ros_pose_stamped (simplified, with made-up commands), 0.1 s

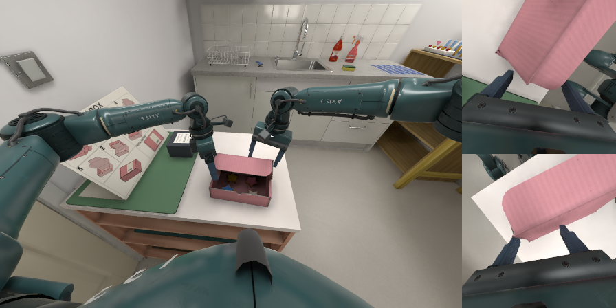R 501 -66 152, -8 15 -99, 27 95 12, 80. L 454 105 143, -15 -18 -97, -93 -31 20, 100. Base. Head 6 43. Camera 111 8 533, 72 7 -69, 10 -100 0
right_pose: {position: {x: 0.5006, y: -0.0655, z: 0.1516}, orientation: {x: -0.135, y: -0.987, z: -0.067, w: 0.052}}
right_gripper: {position: 0.0804}
left_pose: {position: {x: 0.4544, y: 0.1047, z: 0.1432}, orientation: {x: 0.810, y: -0.574, z: -0.006, w: 0.119}}
left_gripper: {position: 0.0998}
base: {forward: 0.0000, left: 0.0000, turn_left: 0.000}
head: {pan: 0.100, tilt: 0.758}

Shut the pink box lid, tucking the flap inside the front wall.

right_pose: {position: {x: 0.4978, y: -0.0597, z: 0.1497}, orientation: {x: -0.139, y: -0.987, z: -0.065, w: 0.042}}
left_pose: {position: {x: 0.4531, y: 0.0976, z: 0.1422}, orientation: {x: 0.807, y: -0.578, z: -0.007, w: 0.119}}
base: {forward: 0.0000, left: -0.0002, turn_left: 0.000}
